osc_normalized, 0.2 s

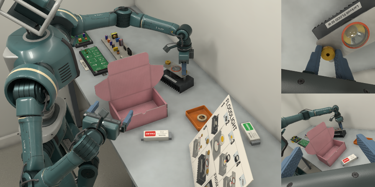R 349 -295 393, 23 97 -12, 96 -25 -12, 110. L 579 336 107, 0 -2 -100, 3 100 -2, 26. Base. Camera 584 -1323 1267, -11 78 -61, 99 8 -7

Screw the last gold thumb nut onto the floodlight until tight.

[0.000, 0.000, 0.000, 0.000, 0.000, 0.000, -1.00, -0.001, -0.005, -0.004, 0.009, 0.004, -0.004, 0.25, 0.000, 0.000, 0.000]
